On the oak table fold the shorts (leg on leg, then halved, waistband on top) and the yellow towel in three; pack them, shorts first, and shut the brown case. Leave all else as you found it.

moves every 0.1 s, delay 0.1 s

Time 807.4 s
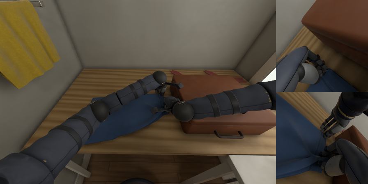C544 R542625340506598517500482598000t515546621i521558626m503555624r488551622l472552609e609544292 L541626372500600500459500409000t514453621i522445626m505445625r487451622l472449610e460593313 E506543

R501501500t506533480r500499500 L499500501
R500498500t506533479i498472487m501490495r500499500l500499500 L498497502
R499495499 L497493502
R497492498r500499500 L496490501
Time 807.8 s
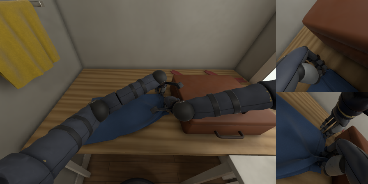C544 R542624339506598517500483599000t515546621i522557627m503554624r488550622l472551609e609542292 L540625372500600500459500409000t514453621i522446626m505445625r487451622l472449610e459592313 E506543

R496489498t506534479m502490495l500499500 L496488501
R495488498 L496488501
R495488498500499500500 L495489501
R494489498500498500500 L494490501
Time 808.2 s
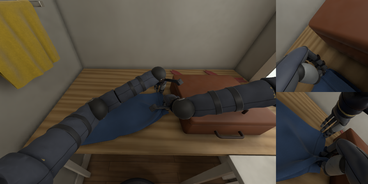C544 R540620339506598517500483599000t515547622i522558627m504555625r488549622l472550609e608540291 L538620372500600500459500409000t514453621i522446626m505445625r487451622l472449610e458591314 E506543

R494490498m500489494 L494489501501500500500
R493490498500499501500 L493489500
R492490498500498501500 L492489501
R492490498 L492490501
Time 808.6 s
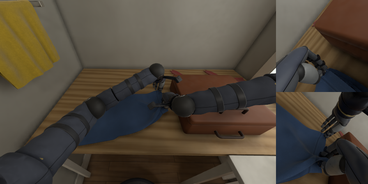C544 R537615338505598517498483598000t515547622i522558627m503555625r488549622l472550609e607537291 L535616373500600501459501409000t514453621i522446626m505445625r487451622l472449610e456589315 E506543

R491490498500498500500 L492490501
R491491498 L492491501501499500500
R492493498500499500500 L492492501
R495495498 L494495501
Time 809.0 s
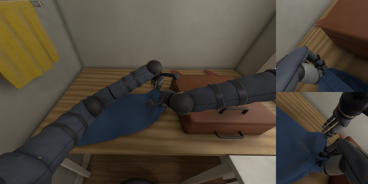C544 R534612338505598518496482598000t515547622i522558627m503555625r488549622l472550609e605535292 L532612373500600501460501409000t514453621i522446626m505445625r487451622l472449610e453589315 E506543

R497497499 L496497502
hold
L499498501
hold
